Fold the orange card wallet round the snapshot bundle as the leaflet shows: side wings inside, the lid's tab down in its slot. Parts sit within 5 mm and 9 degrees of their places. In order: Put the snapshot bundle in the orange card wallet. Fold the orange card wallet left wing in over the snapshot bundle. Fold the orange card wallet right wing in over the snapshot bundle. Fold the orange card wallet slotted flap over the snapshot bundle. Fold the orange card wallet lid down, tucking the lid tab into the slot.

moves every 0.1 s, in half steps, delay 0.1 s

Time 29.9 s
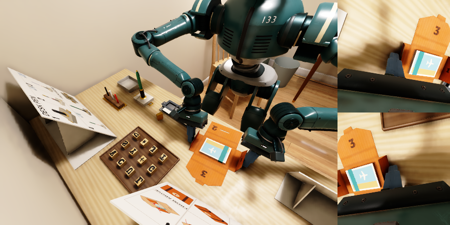C546 R508644345493593465420516558000e465576423 L553642315472594482414484549000e644590321

R506506494519500524500 L492512500489500468500
R508504492514500518500 L490512502495500474500
R508500492504500508500 L492498502500498488500
R506496494496500502500 L496494502504498498500
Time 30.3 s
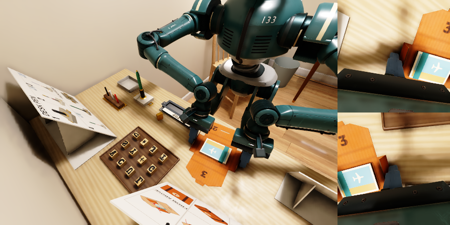C546 R509644344477594476419495558000e473573413 L551643316492597477413505550000e631591318

R504492498488500494500 L498490500508500506500
R506488498484500490500 L496488502512500512500
R506488496480500486500 L496488504516500516500
R508488494478500486500 L494490506518502516500
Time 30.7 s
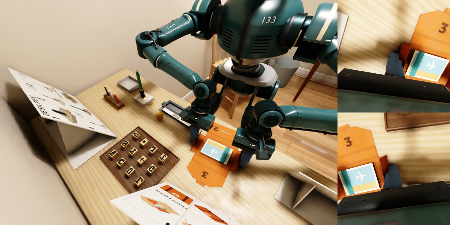C546 R510642344481593469419503559000e471573414 L551641316487598483413496549000e632591318

R512490492478500486500e481506528 L488494510520504516500
R518492488478498486500e485510524 L482496512520504516500
R522498486480496488500e492512516 L478500514518506512500
R520502486484496492500 L480504512516506508500
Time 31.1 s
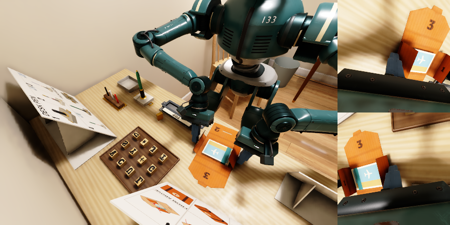C546 R513640342491589455420521556000e467575420 L548639318475597497416479550000e636591319

R514502488488498498500 L484502510512508504500
R506498494490498502500 L492500504506506500500
R494496504492498504500 L506496496504504498500
R480492514494500504500 L520494486504502496500
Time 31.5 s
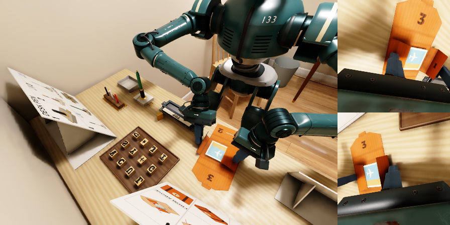C546 R515640340493585447419526552000e467577421 L545640319472596505419474552000e635592319

R474488517498502506500 L526490481504502494500
R476484517498502506500 L522486478504502492500
R490474518498502508500 L503476468506502488500
R506464518496502508500 L481466460510504486500
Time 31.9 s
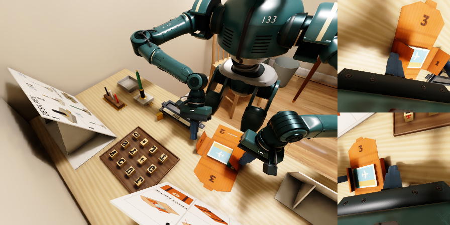C546 R510637344489583445419524553000e464576426 L550637316477597509418476552000e637590319

R518468506496502510500 L467470473510504486500
R524482495494502510500e515492472 L466482495510504486500
R530496485494502510500e523498460 L468496511508502488500
R530506481496502510500 L470506517504502490500
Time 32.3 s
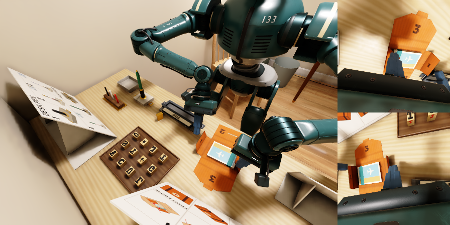C546 R514632345483580442418521553000e465573423 L544632312486598518418479553000e625588317

R530514481498502512500 L472514519502502488500
R528520483500502514500 L474520517500502484500
R522526486502502518500 L480524512496500482500
R514528490506502518500 L486526508494500484500
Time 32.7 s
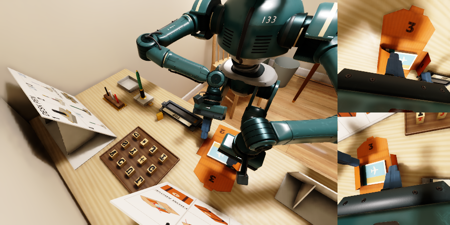C546 R521634341475577441417514554000e472575414 L538635315496598519417486554000e615588317

R504524496 L492516504496500490500
R498514500504500504500
L500500500
hold
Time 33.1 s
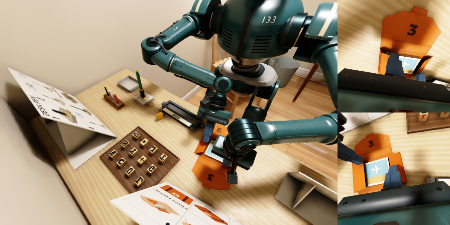C546 R522638340469576443416507554000e476577409 L536638316503598517416493554000e609588318

hold
hold
hold
hold
R500500500 L504504498504498504500
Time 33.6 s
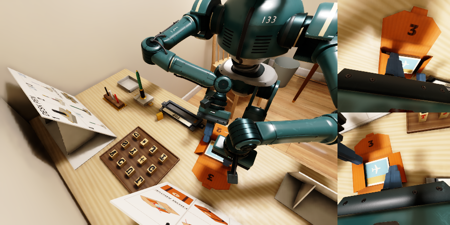C546 R522638340470576443416507554000e476577409 L536638316502599517416493554000e609588318

R502498500 L506506496508496510500
R510496494500498500500 L506510496512496512500
R518494488500496500500 L504512498510498512500
R520494486502496504500 L502508498506500508500
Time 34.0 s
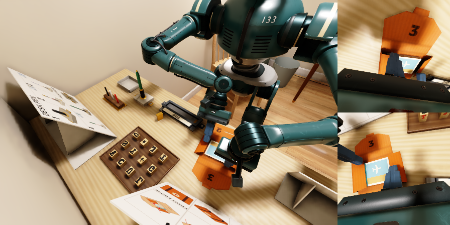C546 R523637340470576443416507554000e477576409 L537639316496598522416485552000e612590318

R518496488504498506500 L502508498
R504502496508500506500
R488504506512500502500
R472504515514500496500e482484516
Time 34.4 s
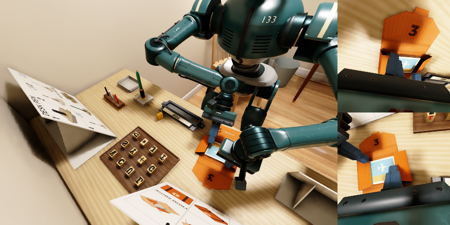C546 R526637338468577445415503553000e480576405 L537639316492597524416480551000e614591318

R462504521516500492500
R455506525518500490500 L502508498500500498500
R453508527518500490500 L502508498
R455502525516500492500
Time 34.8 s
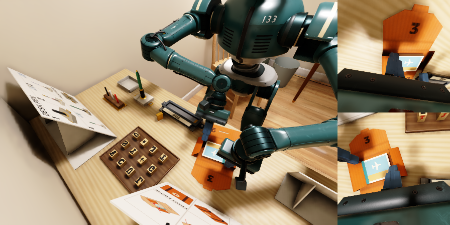C546 R519637341472584453415501552000e475573410 L537639316492597524416480551000e614591318

R453508529516502492500
R451516531512502482500
R459520529505500472500
R480522508497504468500
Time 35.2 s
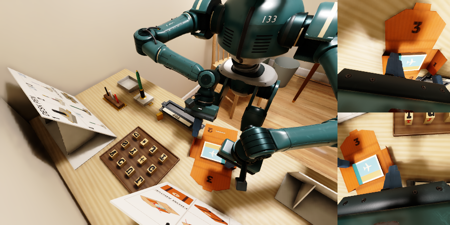C546 R510634345479589459415504553000e468571418 L538639315493597524416481551000e614590318

R500514480489508468500
R515506470485508470500
R523504476483504472500e492522522
R526508483483500474500
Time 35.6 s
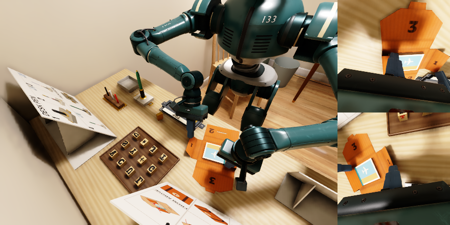C546 R508636344497589455421525555000e463576427 L538639315493597524416481551000e614590318

R524514487484498478500
R516526490492498486500
R510534494500498494500
R502530498512498508500
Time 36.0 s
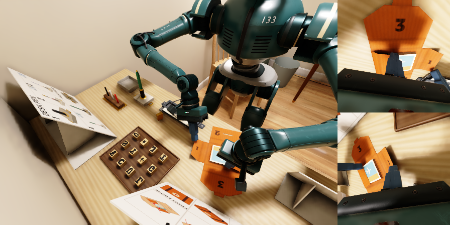C546 R512639342510584446425542552000e462581431 L538639315493597524416481551000e614591318

R498516500520498520500
R496506502523500529500
R496506502523500533500
R498508502521500532500e535470439
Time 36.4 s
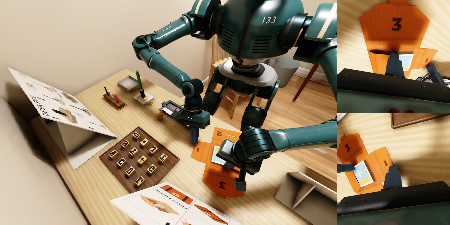C546 R512643342500590457421526555000e466579423 L538640315493597524416481551000e614591318

R498510500521500530500e537474443
R498510502514500518500e525492467
R498508502506500506500
hold
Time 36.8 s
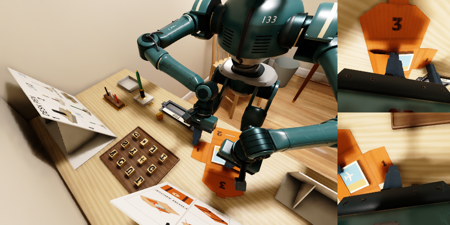C546 R512643342481593469418502557000e473575413 L538640315493597524416481551000e614591318

hold
R498500502 L500506500
R498492502 L498510500
R498476500500500500500 L500510500
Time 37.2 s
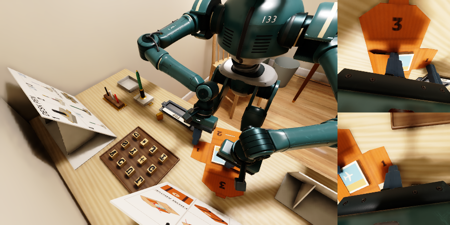C546 R512643342481593470418502557000e473575413 L538640315493597524416481551000e614591318

R498464498500498500500
R488464490496486496500
R476472481492472492500
R468492479492474492500
